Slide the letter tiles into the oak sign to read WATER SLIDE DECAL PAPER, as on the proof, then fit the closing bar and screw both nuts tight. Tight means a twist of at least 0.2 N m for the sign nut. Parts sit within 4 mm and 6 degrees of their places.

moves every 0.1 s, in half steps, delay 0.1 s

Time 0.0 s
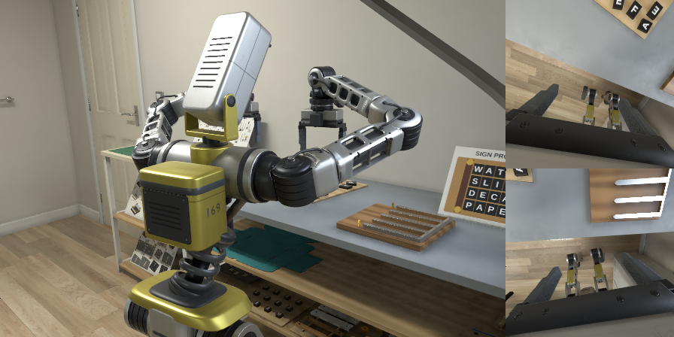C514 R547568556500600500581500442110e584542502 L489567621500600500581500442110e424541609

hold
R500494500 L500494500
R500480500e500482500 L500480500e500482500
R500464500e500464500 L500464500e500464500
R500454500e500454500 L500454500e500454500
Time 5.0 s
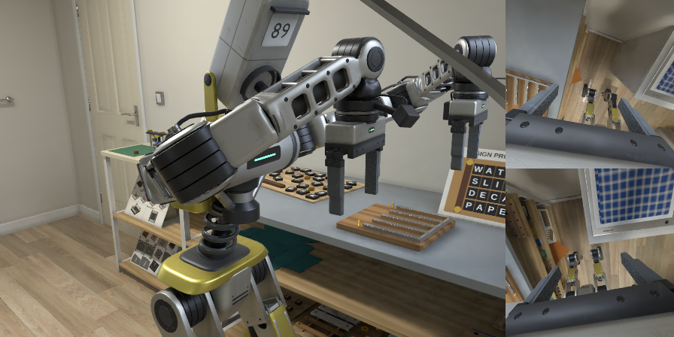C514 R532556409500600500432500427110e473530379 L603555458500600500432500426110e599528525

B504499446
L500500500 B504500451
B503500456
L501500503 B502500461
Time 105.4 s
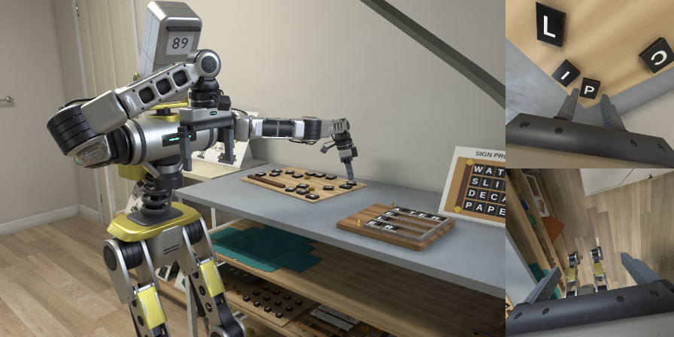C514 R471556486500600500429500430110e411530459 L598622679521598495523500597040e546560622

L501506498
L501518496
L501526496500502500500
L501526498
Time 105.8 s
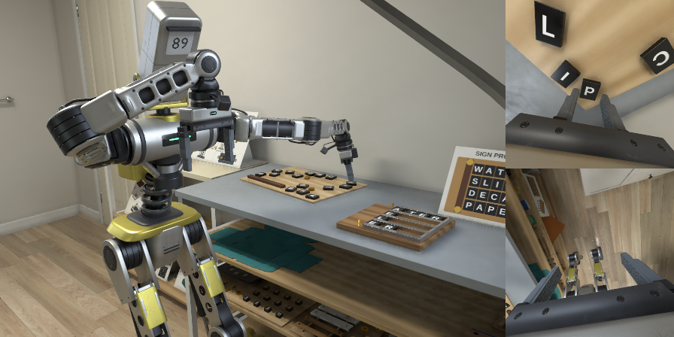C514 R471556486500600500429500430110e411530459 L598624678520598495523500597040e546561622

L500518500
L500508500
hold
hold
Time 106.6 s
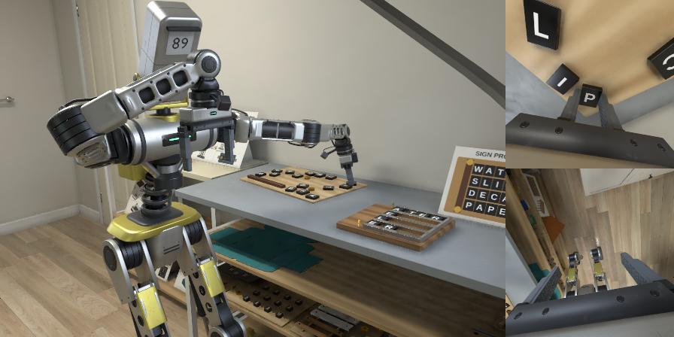C514 R471556486500600500429500430110e411530459 L598627678520598495524500597033e546562622

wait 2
L500496500
L500486500
L500470500
L501444498
L501426496
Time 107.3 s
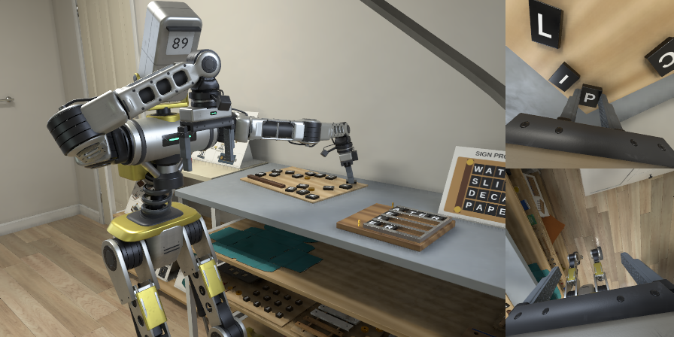C514 R471556486500600500429500430110e411530459 L598623678520598495524500597033e546559621

L498440487500506500500
L493466468500518500500e507480466
L489486431500536500500e510484436
L482496400499552502500
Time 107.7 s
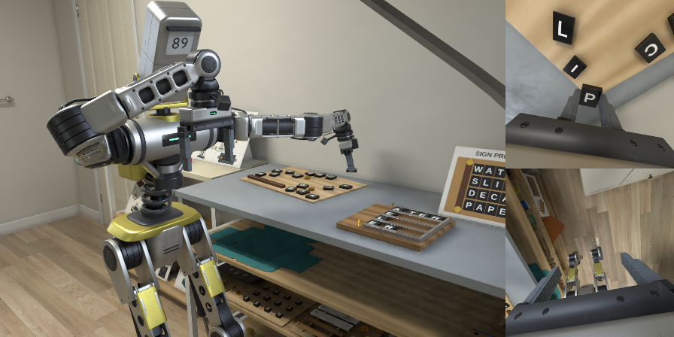C514 R471556486500600500429500430110e411530459 L597612673520598493533500594033e548555613

L478500378499564502500
L477502369499570502500
L476502364499572502500
L474502366499572502500
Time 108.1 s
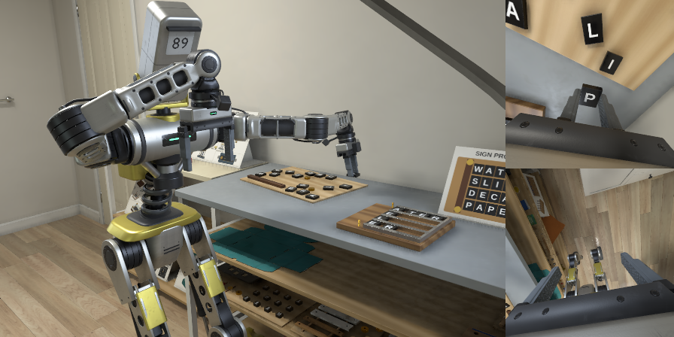C514 R471556486500600500429500430110e411530459 L592611647515598485572500569033e546555590

L474502366499572502500
L473502367499572502500e462502404
L473502367499572502500e457500411
L473502367499572502500e452502415
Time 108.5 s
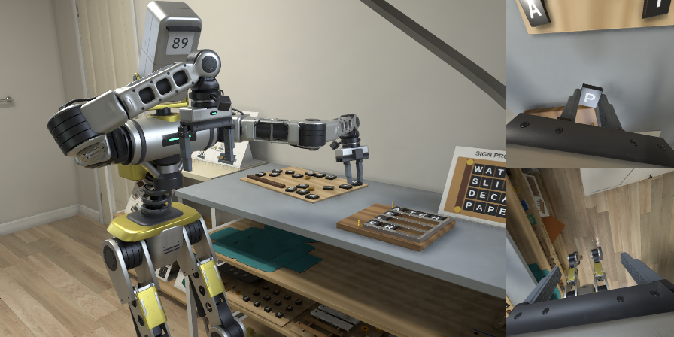C514 R471556486500600500429500430110e411530459 L587611618505598480597500523033e539556570

L473502367500570500500e446506420
L473500369500570500500e445502428
L475500370499570502500
L476502372499570502500
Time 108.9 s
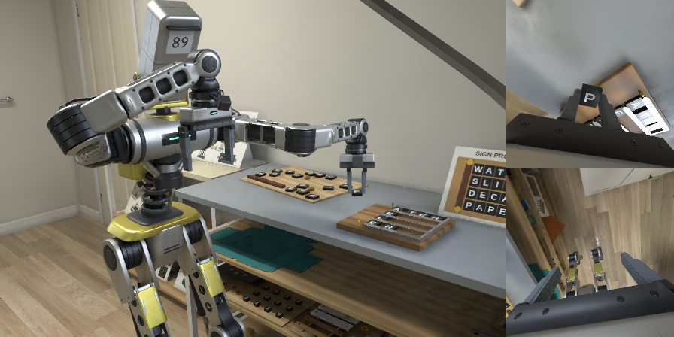C514 R471556486500600500428500430110e411530459 L581612590494598481595500470033e527556554

L477512383500564500500
L479524401500554500500
L487532435498536499500
L494532467497518501500
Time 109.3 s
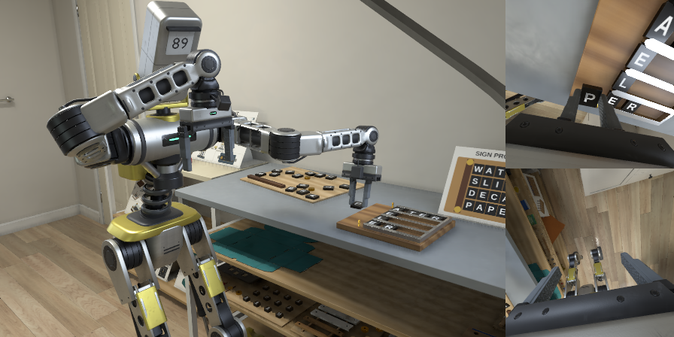C514 R471556486500600500429500430110e411530459 L577614568487598485575500434033e519558547

L499518489
L501506498500500500500
hold
hold
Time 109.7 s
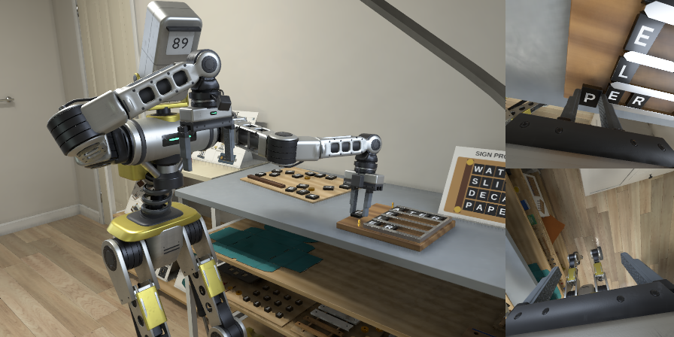C514 R471556486500600500429500430110e411530459 L576618564485598485570500428033e517561546

L499506502
L499516502
L500524500
L501528498
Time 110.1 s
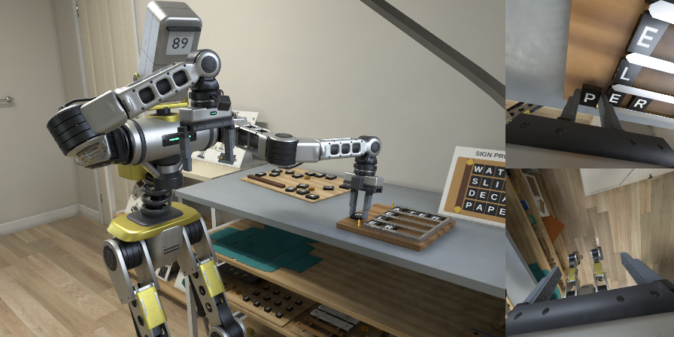C514 R471556486500600500429500430110e411530459 L576622564485598486570500429033e517562546

L503520499
L505508497
L512504489
L519504481
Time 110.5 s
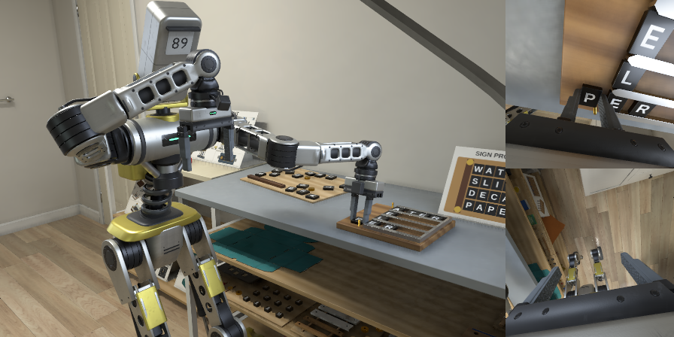C514 R471556486500600500429500430110e411530459 L577624563485598485570500429033e518563547

L523504474
L526504473
L525504474
L524504478
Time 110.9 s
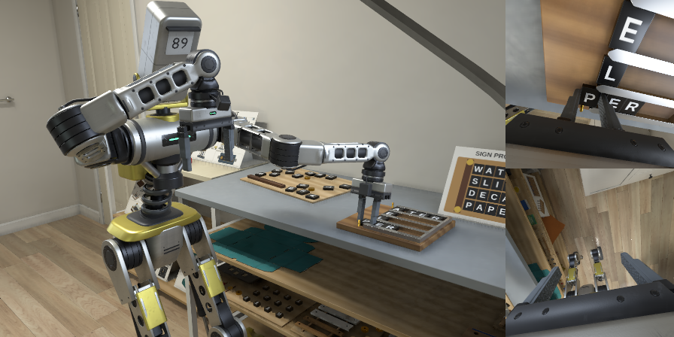C514 R471556486500600500429500430110e411530459 L581624558485598486570500429033e520563549

L516504484
L509504490
hold
hold
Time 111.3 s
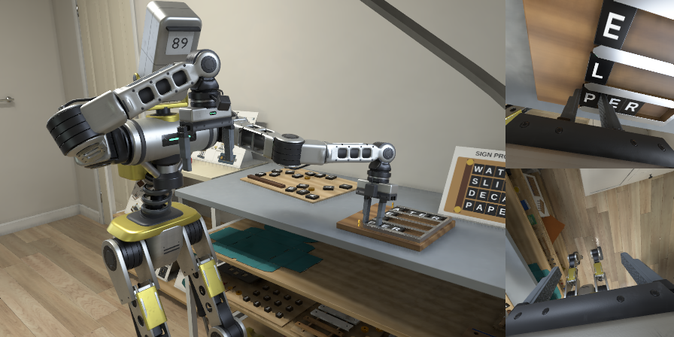C514 R471556486500600500429500430110e411530459 L584624556485598485570500429033e522563550

hold
L500500500
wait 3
L500500500500500500514
L500500500500500500507
hold
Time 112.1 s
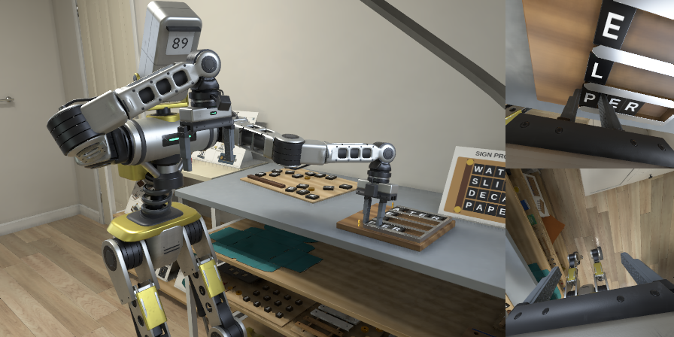C514 R471556486500600500429500430110e411530459 L584624556485598485570500429045e522563550

hold
L500494500
L501478498
L500460500500502500500
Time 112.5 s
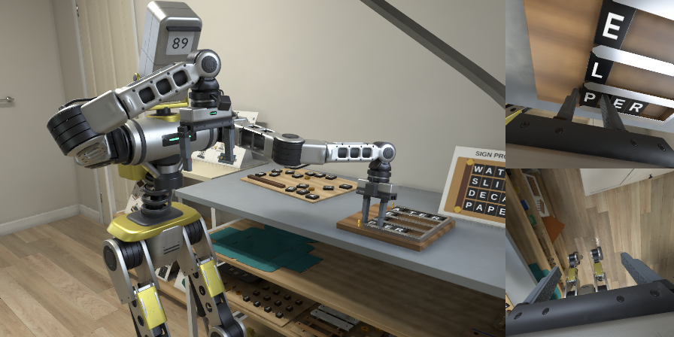C514 R471556486500600500429500430110e411530459 L584622556485598485570500429040e522562550

L499442504500504500500
L491442520501512498500
L479466552503526497500
L467492584504542495500
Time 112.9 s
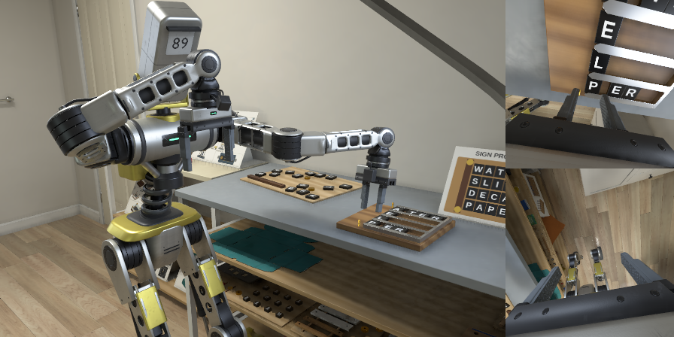C514 R471556486500600500429500430110e411530459 L583612559485598487565499424040e521558549

L456502610504558495500e491518495
L451502625504566493500e492522498
L449502633504570493500e501524504
L449502633504570493500
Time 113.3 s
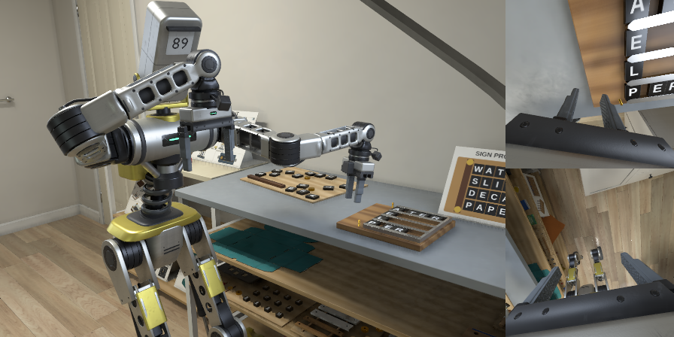C514 R471556486500600500429500430110e411530459 L574612583487599495527499404040e519561548

L449500631503570490500e517516518
L449500631501570490500e526500523
L449502631499570491500e539500536
L450504629498568493500e549510551
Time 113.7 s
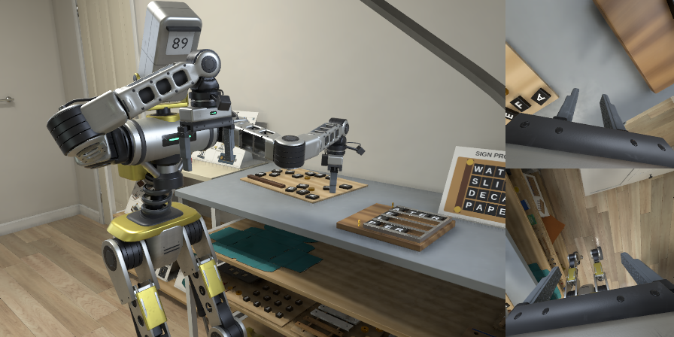C514 R471556486500600500429500430110e411530459 L561612614495600501470499405040e525564553

L451508625498566493500e554514566
L456518610498560493500
L469538578499544496500
L483548547501526498500
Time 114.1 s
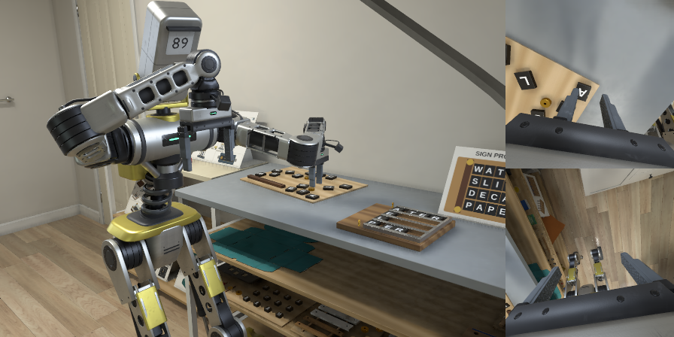C514 R471556486500600500429500430110e411530459 L553615635500600500436500423040e534567564

L493540521500512500500
L498526506500504500500
hold
hold
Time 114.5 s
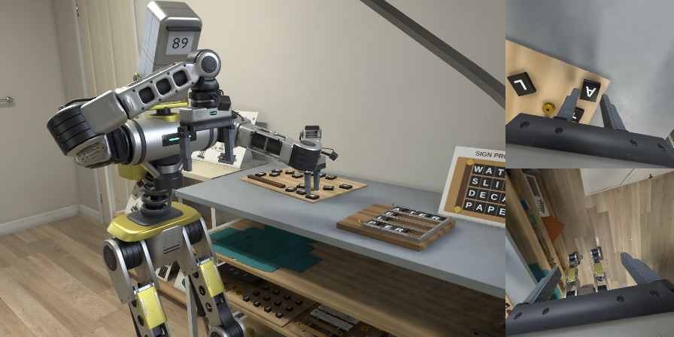C514 R471556486500600500429500430110e411530459 L551622639500600500430500429040e535572569

L501500498
hold
L500504500
L500514500
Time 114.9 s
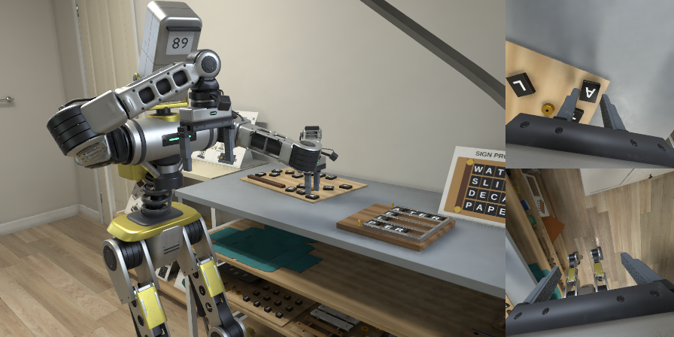C514 R471556486500600500429500430110e411530459 L552622639500600500430500429040e535572569

L500522500
L500526500
L500522500
hold
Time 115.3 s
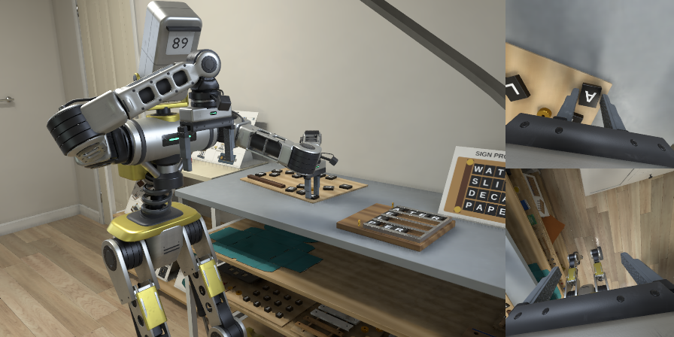C514 R471556486500600500429500430110e411530459 L552627639500600500430500429040e535574569

hold
hold
L500500500500500500485
hold
hold
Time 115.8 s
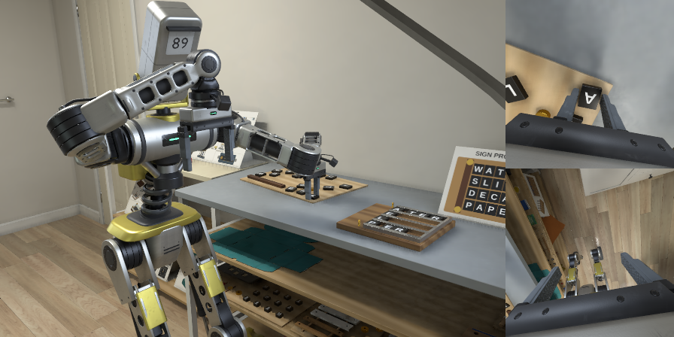C514 R471556486500600500429500430110e411530459 L551628639500600500430500429033e534574569

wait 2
L500500500500500500490
L500496500
L500484500
L500464500
L500436500
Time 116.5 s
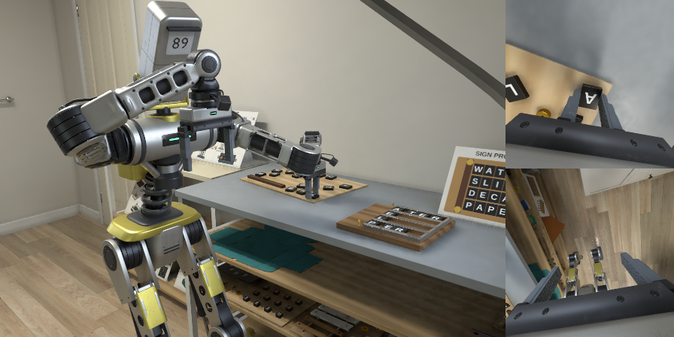C514 R471556486500600500429500430110e411530459 L552626639500600500430500429033e535574569

L504426495500502500500
L509446486500510500500
L518472464500526500500
L535488429500548500500
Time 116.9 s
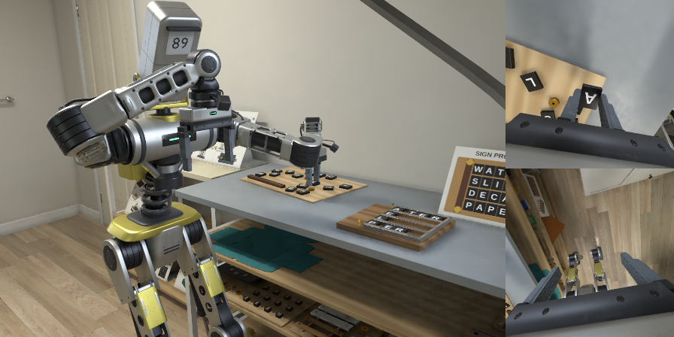C514 R471556486500600500429500430110e411530459 L553613637500600500426500433033e535568566

L550496403500568500500
L560500387500578500500
L561502381500582500500e452492447
L562502379500582500500
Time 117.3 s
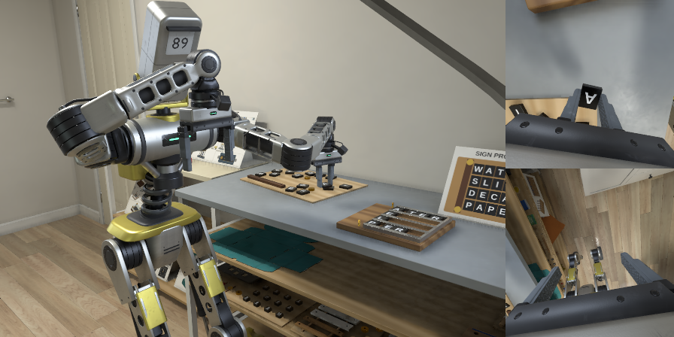C514 R471556486500600500429500430110e411530459 L562612619500600500405500470033e527568557

L561500381498582499500
L561500381498584499500
L561504383498580499500
L556514392500574500500
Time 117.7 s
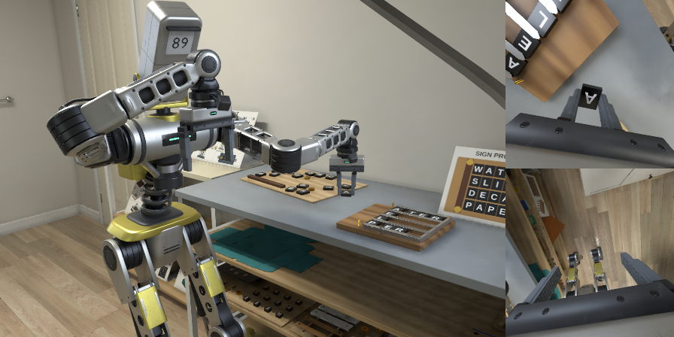C514 R471556486500600500429500430110e411530459 L575612593500600500405500532033e519567549

L545526412500562500500e495500496
L529532444498538499500
L515530473498518499500
L506518494499506497500
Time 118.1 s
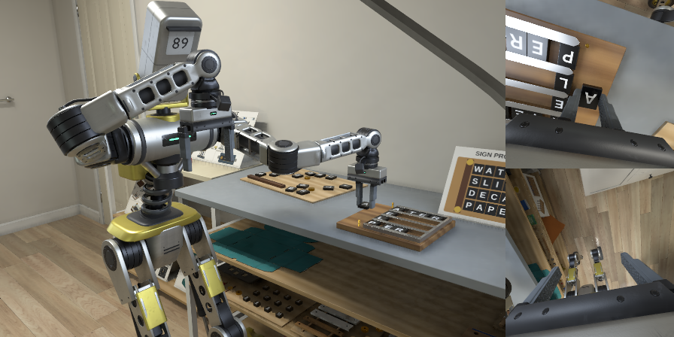C514 R471556486500600500429500430110e411530459 L585617574499600501428499570033e518567548

hold
hold
hold
L500508500
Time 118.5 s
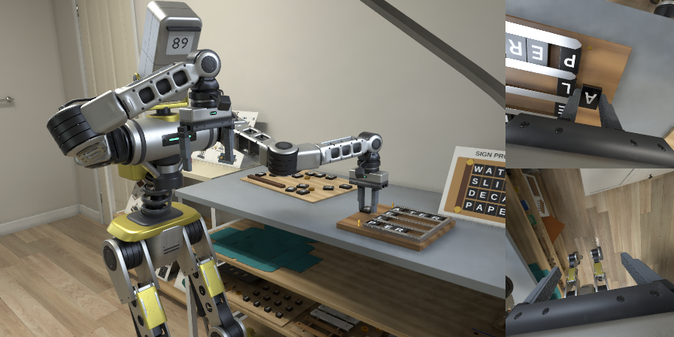C514 R471556486500600500429500430110e411530459 L586619573501600500430500572033e518568548

L500516500
L499524502499500502500
L501528503
L503520499
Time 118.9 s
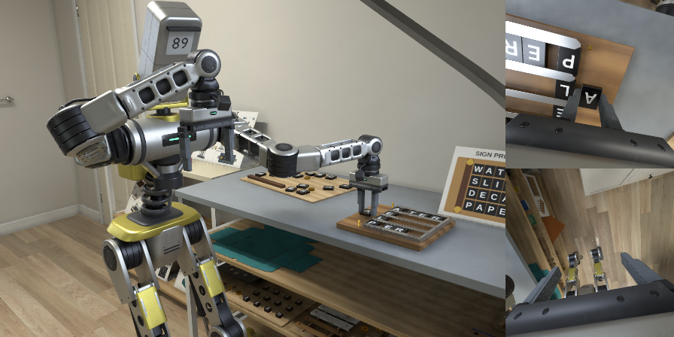C514 R471556486500600500429500430110e411530459 L586623573500600500430500572033e518571549

L504508495
L510504489
L519504481
L525504474
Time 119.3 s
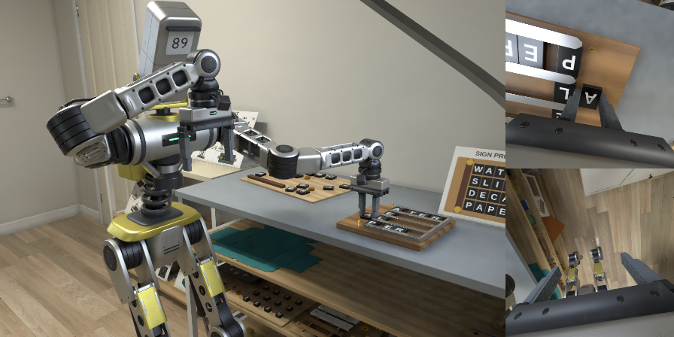C514 R471556486500600500429500430110e411530459 L587624572500600500430500572033e519571550

L526504473
L525504474
L522504478
L516504484
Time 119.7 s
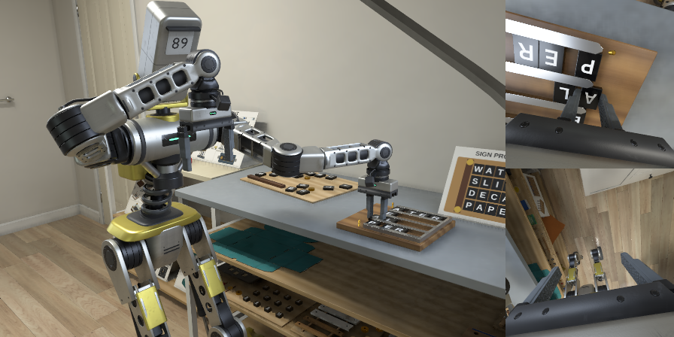C514 R471556486500600500429500430110e411530459 L592624567500600500430500572033e522570552

L509504490
hold
hold
hold
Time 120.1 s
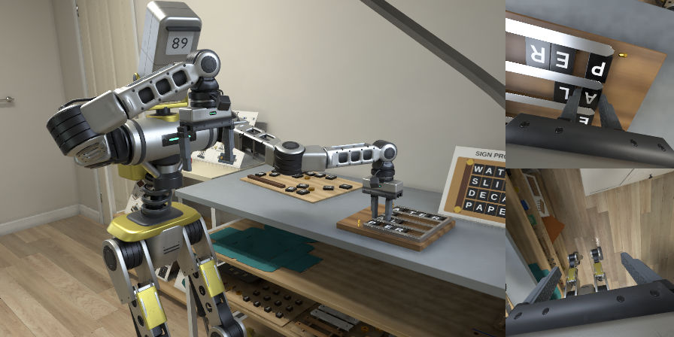C514 R471556486500600500429500430110e411530459 L594624565500600500430500572033e523569553

L500500500
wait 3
L500502500500500500514
L500502500500500500507
hold
hold
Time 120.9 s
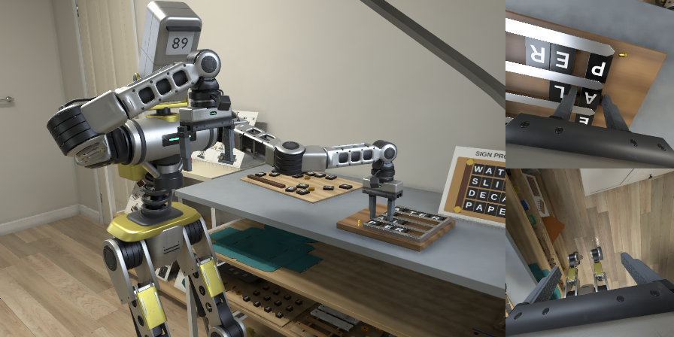C514 R471556486500600500429500430110e411530459 L594624565500600500430500572047e523569553

hold
hold
hold
hold
L500492500
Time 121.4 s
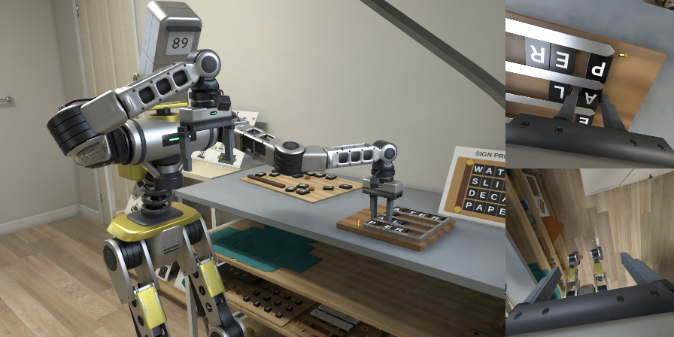C514 R471556486500600500429500430110e411530459 L594624565500600500430500572040e523569553

L501478498
L500460500
L499442504
L496442520500496500500
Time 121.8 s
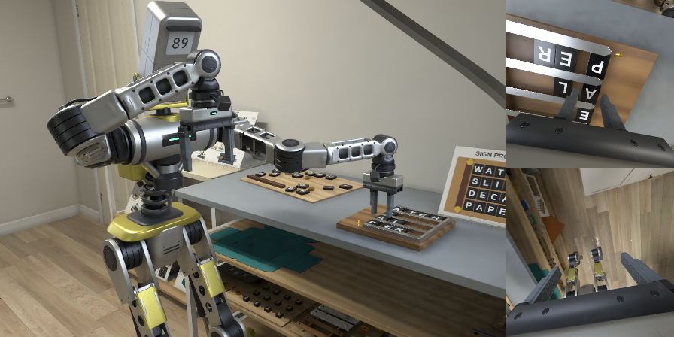C514 R471556486500600500429500430110e411530459 L594618565500600500430500572040e523567552

L490466549503488499500
L484490583503480499500
L479500611503474497500e508508509
L476500627505472497500
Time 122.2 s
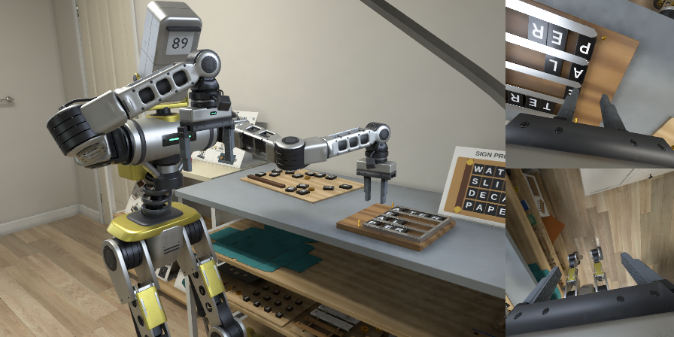C514 R471556486500600500429500430110e411530459 L591612581502600501421500562040e524566553

L472500632505470497500
L473500636505470497500
L473500636504470499500
L474500634504470499500e540506553
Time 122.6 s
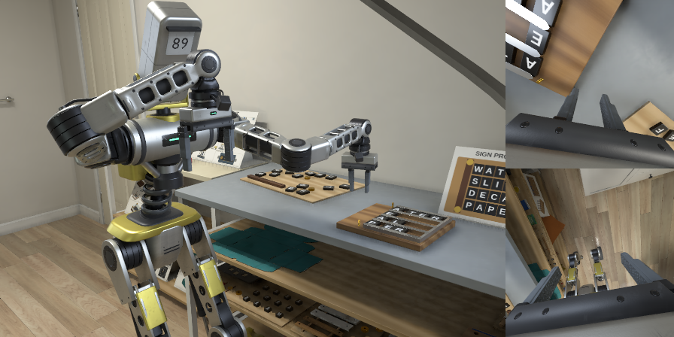C514 R471556486500600500429500430110e411530459 L585612610503600505410500543040e530569561

L472502632507468498500e539504557
L472500632507470498500
L472500634506470500500
L474498634504470499500
